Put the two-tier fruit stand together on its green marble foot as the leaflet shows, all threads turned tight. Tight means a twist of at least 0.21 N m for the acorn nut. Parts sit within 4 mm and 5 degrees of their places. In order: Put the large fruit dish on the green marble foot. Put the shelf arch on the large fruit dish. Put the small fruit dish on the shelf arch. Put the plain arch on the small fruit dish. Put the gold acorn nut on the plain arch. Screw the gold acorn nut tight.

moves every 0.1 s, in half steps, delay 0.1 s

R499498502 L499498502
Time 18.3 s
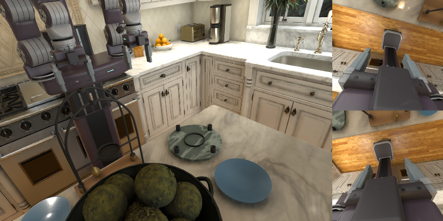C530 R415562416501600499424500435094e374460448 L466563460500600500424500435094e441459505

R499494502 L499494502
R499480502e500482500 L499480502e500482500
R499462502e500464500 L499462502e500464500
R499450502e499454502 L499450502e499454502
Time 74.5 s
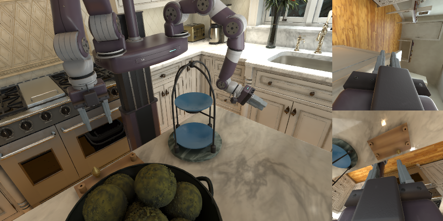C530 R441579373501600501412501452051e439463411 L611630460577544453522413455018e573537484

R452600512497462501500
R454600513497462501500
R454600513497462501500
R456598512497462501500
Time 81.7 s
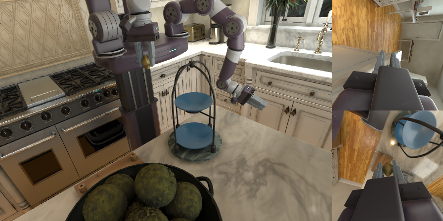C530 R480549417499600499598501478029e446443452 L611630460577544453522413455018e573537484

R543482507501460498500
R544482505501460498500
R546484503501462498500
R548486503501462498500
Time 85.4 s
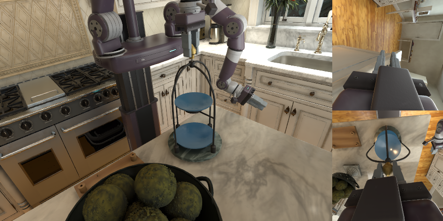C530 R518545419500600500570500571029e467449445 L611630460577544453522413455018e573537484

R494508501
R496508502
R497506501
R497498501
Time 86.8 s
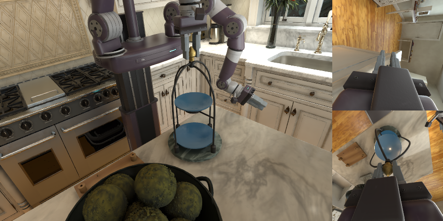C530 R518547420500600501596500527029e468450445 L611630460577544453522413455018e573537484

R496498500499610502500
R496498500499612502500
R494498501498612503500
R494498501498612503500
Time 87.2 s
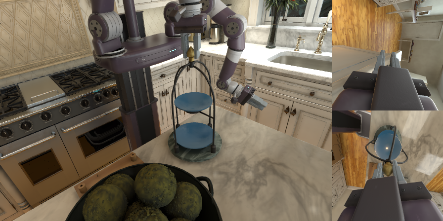C530 R518547419501600501586500448029e467450445 L611630460577544453522413455018e573537484

R494498501499610502500
R494498501500610500500
R494500501499610502500
R494500501499612502500
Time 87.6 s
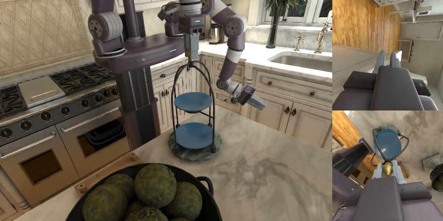C530 R518547419501600500531500405029e467450445 L611630460577544453522413455018e573537484

R494500501499612502500
R493500503499612502500
R493500503499612502500
R493500503499612502500
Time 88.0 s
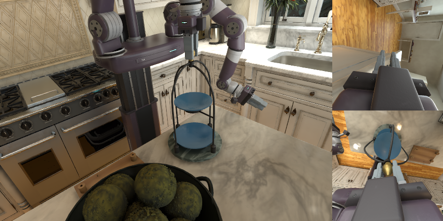C530 R518547419501600500443501418029e467450445 L611630460577544453522414455018e573537484

R494500501499612502500
R493500500499612502500
R493500500501610503500
R493500503501610503500
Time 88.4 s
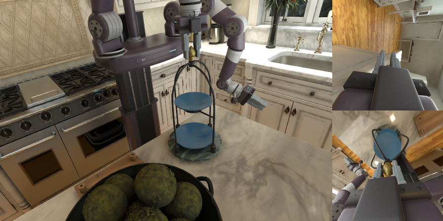C530 R518547419501600500401501486029e467450445 L611630460577544453522413455018e573537484

R493500503501610503500
R493500503501612503500
R493500503501610503500
R495500504501612503500
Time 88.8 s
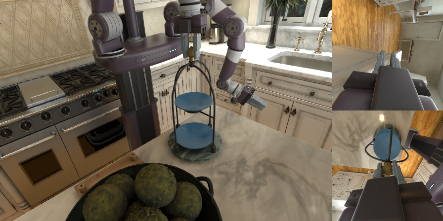C530 R518547419501600500421501562029e467450445 L611630460577544453522413455018e573537484

R495500504501612503500
R495498504501612503500
R496500502501604503512
R496500502501566503500
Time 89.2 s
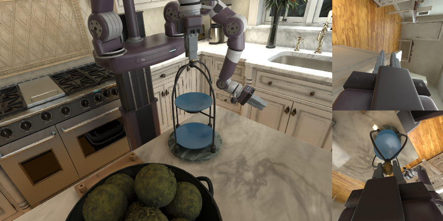C530 R518548419501600500492500600029e467450445 L611630460577544453522413455018e573537484

hold
R497498501500504500500
R497498501500492500500
R497498501501454498500
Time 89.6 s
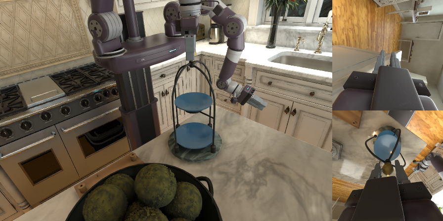C530 R518548419500600500521500598041e468450445 L611630460577544453522413455018e573537484

R497498501501412498500
R496498500500392500500
R496498500500388500500
R497500501501388498500
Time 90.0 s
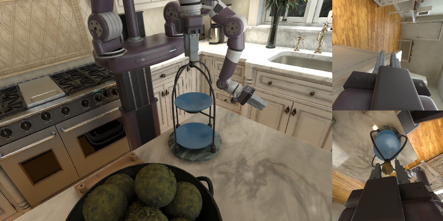C530 R518548419500600500469500595041e467450445 L611630460577544453522413455018e573537484

R497500501501388498500
R496498502501388498500
R496498502500388500500
R497498501500388500500
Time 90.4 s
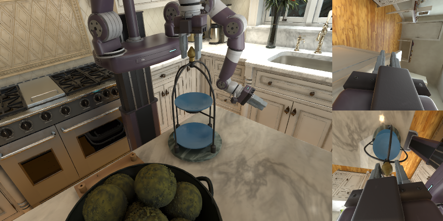C530 R518548419500600500409500542041e467450445 L611630460577544453522413455018e573537484

R497498501501388498500
R497498501501388498500
R496498500500388500500
R496498500500388500500
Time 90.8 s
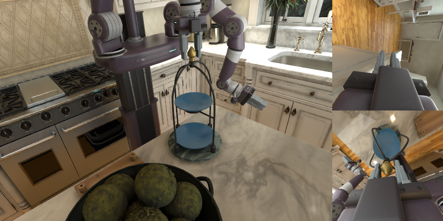C530 R518548419501600500407501462041e467450445 L611630460577544453522413455018e573537484

R497498501500388500500
R497498501500388500500
R497500501500388500500
R497500501501388498500
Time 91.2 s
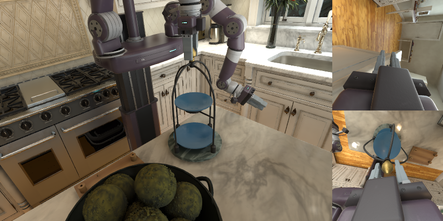C530 R517548419500600500465500406041e467450445 L611630460577544453522413455018e573537484

R497498501501388498500
R497498501500388500500
R496498502500388500500
R496498502500388500500
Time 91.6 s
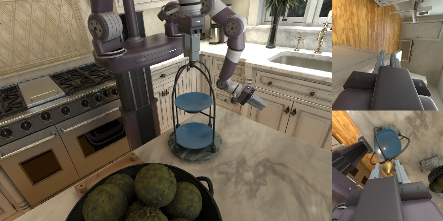C530 R518548419500600500545500411041e467450445 L611630460577544453522413455018e573537484

R496498500501388498500
R496500500501386498500
R497500501501388498500
R497498501500390500500
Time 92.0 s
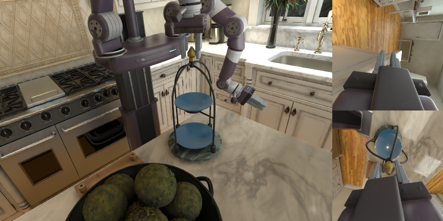C530 R517548419500600500593500463041e467450445 L611630460577544453522413455018e573537484

R497498501500390500500
R496498502501388498500
R496498502501394498500
R496498500501432498500
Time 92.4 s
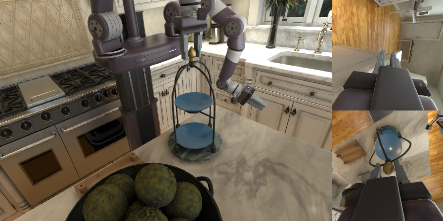C530 R518548419500600500586500551041e467450445 L611630460577544453522413455018e573537484

hold
hold
R497500501498500499460
hold
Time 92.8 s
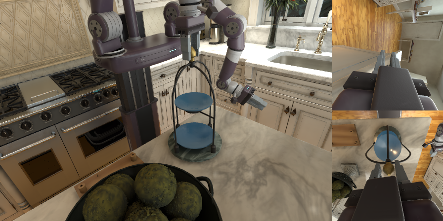C530 R517548419500600501567499574041e467450445 L611630460577544453522413455018e573537484

hold
hold
hold
hold
R494498501500546500500
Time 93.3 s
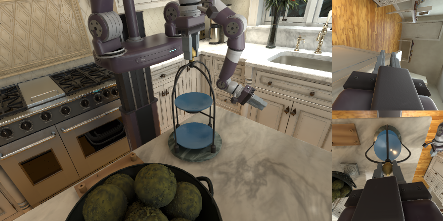C530 R518548419500600500567500575029e467450445 L611630460577544453522413455018e573537484

R496498502500592500500
R496498502500612500500
R494498501499612502500
R494498501499612502500
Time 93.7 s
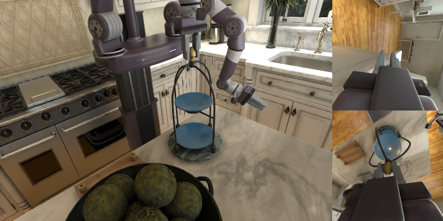C530 R518548419501600500595499531029e467450445 L611630460577544453522413455018e573537484

R494498501499612502500
R494500501499612502500
R494500501501612503500e508496495 Le501500498
R494500501501612503500
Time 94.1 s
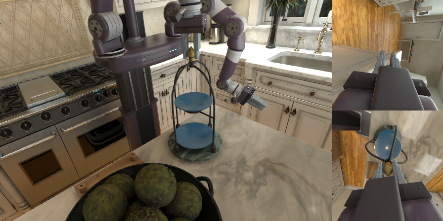C530 R518548419501600500587499451029e467450445 L611630460577544453522413455018e573537484

R494500501501612503500
R494500501501614503500
R492500502499614502500
R492500502499612502500
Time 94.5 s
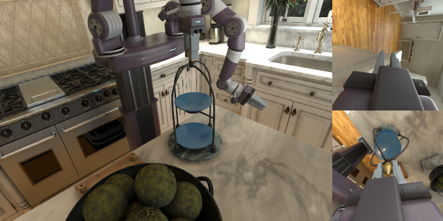C530 R518548419501600500523500403029e468450445 L611630460577544453522413455018e573537484

R494500501501612503500
R494500501501612503500
R494500501499612502500
R493500503499612502500
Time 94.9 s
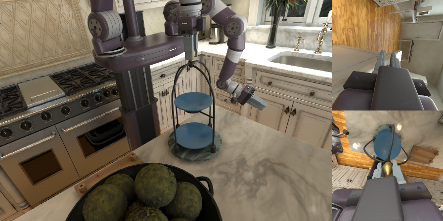C530 R518548419500600500444500417029e468450445 L611630460577544453522413455018e573537484

R493500503499614502500
R493500503499612502500
R493500503499612502500
R493500503499612502500
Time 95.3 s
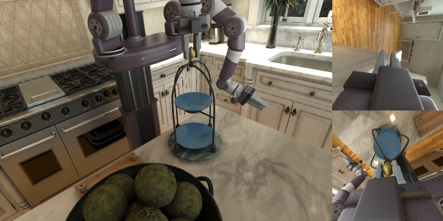C530 R518548419501600500401501484029e467450445 L611630460577544453522413455018e573537484

R493500503501612503500
R494500501501612503500
R493500503501612503500
R493500503501612503500
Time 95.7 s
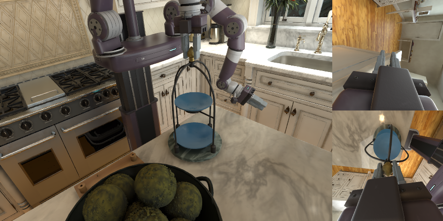C530 R518548419501600500415501553029e467450445 L611630460577544453522413455018e573537484

R493500503501614503500
R493500503501612503500
R495500504501606503512
R496500502502568501500
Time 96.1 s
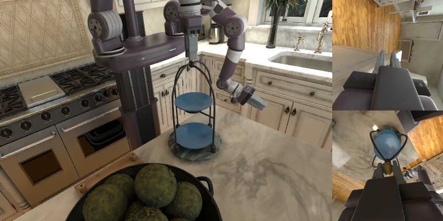C530 R518548419501600500492500600029e467450445 L611630460577544453522413455018e573537484

R497498501500526500500
hold
R497498501500490500500
R497498501500452500500
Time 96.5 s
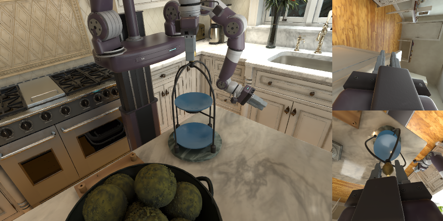C530 R517548419500600500522500597041e468450445 L611630460577544453522413455018e573537484

R497498501500412500500
R497498501501392498500
R497500501501388498500
R496498500501388498500
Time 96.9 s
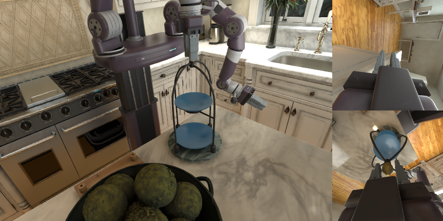C530 R518548419500600500470500595041e468450445 L611630460577544453522413455018e573537484

R496498502500388500500
R497498501500388500500
R497498501501388498500
R497498501501388498500
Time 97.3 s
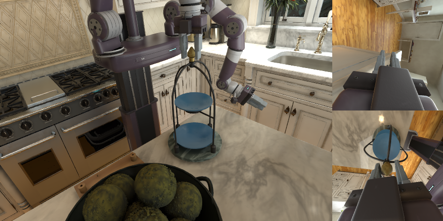C530 R518548419500600500410500543041e468450445 L611630460577544453522413455018e573537484

R497498501501388498500
R496498500500386500500
R496498500500388500500
R496498502500388500500
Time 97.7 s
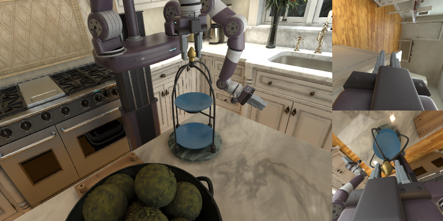C530 R518548419500600500404500473041e468450445 L611630460577544453522413455018e573537484

R496498502501388498500
R497498501501388498500
R497498501500388500500
R497500501500388500500
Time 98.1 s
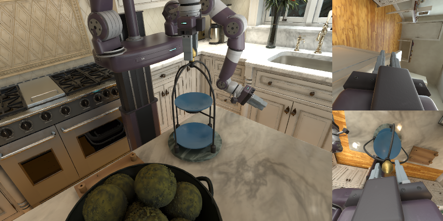C530 R517548419501600500464500407041e467450445 L611630460577544453522413455018e573537484

R497500501500386500500
R497498501500388500500
R497498501501388498500
R497498501501388498500
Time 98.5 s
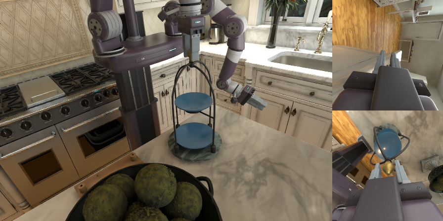C530 R518548419500600500535500406041e468450445 L611630460577544453522413455018e573537484

R496498500500388500500
R494498501500388500500
R496498502501388498500
R497498501501388498500
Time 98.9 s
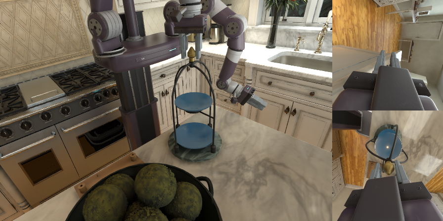C530 R517548419500600500596500471041e468450445 L611630460577544453522413455018e573537484

R497498501501388498500
R497498501501388498500
R496498500501396498500
R496498500498434499500
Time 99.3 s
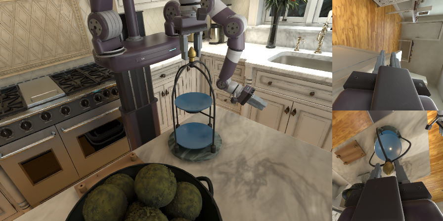C530 R518548419500600501586500551041e468450445 L611630460577544453522413455018e573537484

R496500502498476499500
R496500502500496500500
R497498501500500500460
hold
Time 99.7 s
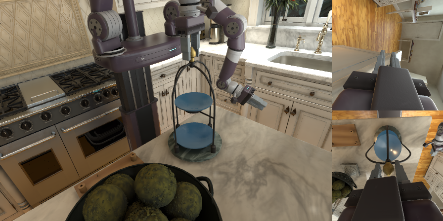C530 R517548420500600500567500574041e467450445 L611630460577544453522413455018e573537484

hold
hold
hold
hold
R497498501501546498500
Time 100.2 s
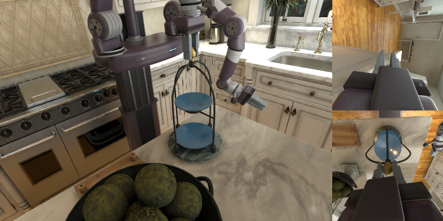C530 R518548419500600500567500574028e467450445 L611630460577544453522413455018e573537484

R497498501500592500500
R496498500500612500500
R496500500500612500500
R496500500499612502500
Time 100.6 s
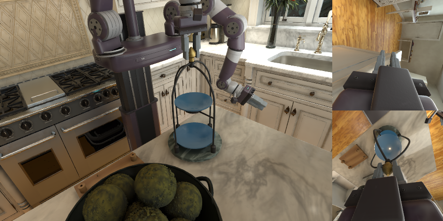C530 R518548419500600501598500520028e467450445 L611630460577544453522413455018e573537484

R496500500499612502500
R494500501499612502500
R494500501499612502500
R494500501499610502500
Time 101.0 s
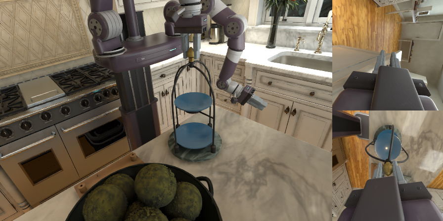C530 R518548419501600501581500442028e467450445 L611630460577544453522413455018e573537484

R494500501499612502500
R493500503499612502500
R493500503499612502500
R493500500501612503500
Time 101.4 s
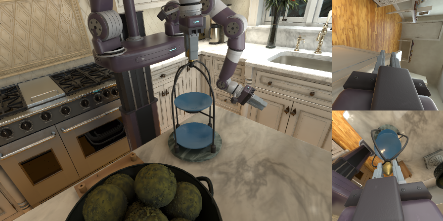C530 R518548419501600500513500401028e467450445 L611630460577544453522413455018e573537484

R493500500501612503500
R493500503501612503500
R493500503499612502500
R493500503499612502500
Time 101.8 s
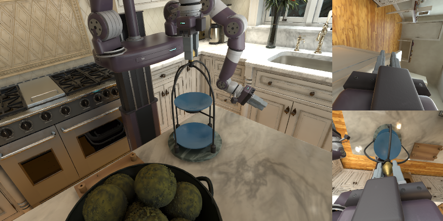C530 R518548419501600500444501417028e467450445 L611630460577544453522414455018e573537484

R493500503499612502500
R493502503501612503500
R493502503501612503500
R493500503501612503500
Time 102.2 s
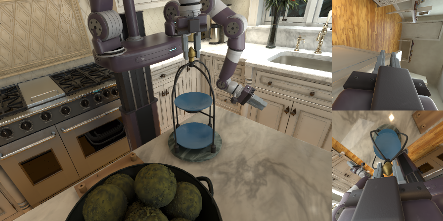C530 R518548419501600500400501495028e467450445 L611630460577544453522413455018e573537484

R493500503501612503500
R493500503501612503500
R493500503501612503500
R495500504501612503500
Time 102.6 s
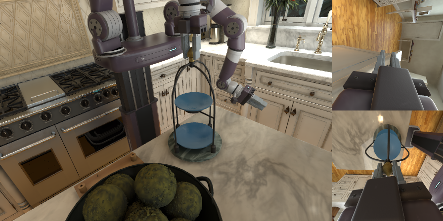C530 R518548419501600500421501562028e467450445 L611630460577544453522413455018e573537484

R495500504501612503500
R496500502501612503500
R494500501501604503512
R496500502502566501500
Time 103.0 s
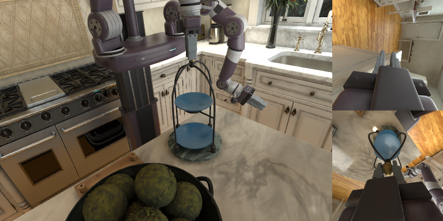C530 R518548419501600500501500600029e467450445 L611630460577544453522413455018e573537484

R497500501500526500500
R497498501
R497498501500492500500
R497498501500454500500
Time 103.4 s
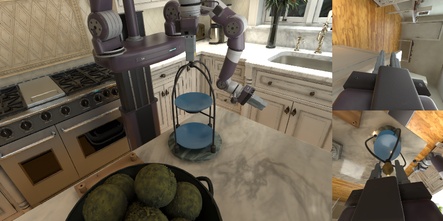C530 R518548419500600500521500598040e467450445 L611630460577544453522413455018e573537484

R497498501500412500500
R496498502501390498500
R496498502501388498500
R496498500500388500500
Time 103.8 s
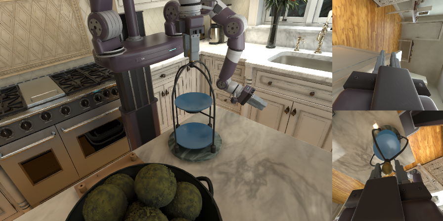C530 R518548420501600500459500591040e467450445 L611630460577544453522413455018e573537484

R496500500500388500500
R497500501501388498500
R497498501501388498500
R497498501500388500500
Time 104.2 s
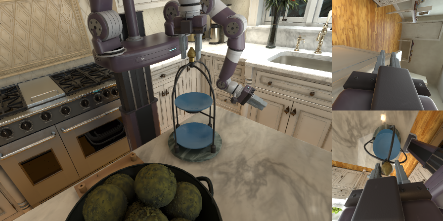C530 R518548419501600500405501532040e467450445 L611630460577544453522413455018e573537484

R497498501500388500500
R496500502502388501500
R496500500500388500500
R497498501501388498500
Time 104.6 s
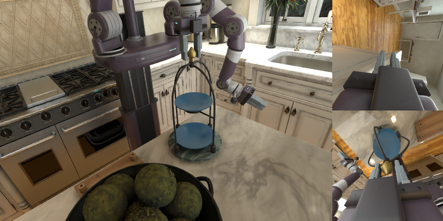C530 R518548419500600500408500462040e467450445 L611630460577544453522413455018e573537484

R497498501501388498500
R497498501500388500500
R496498500500388500500
R496498502500388500500
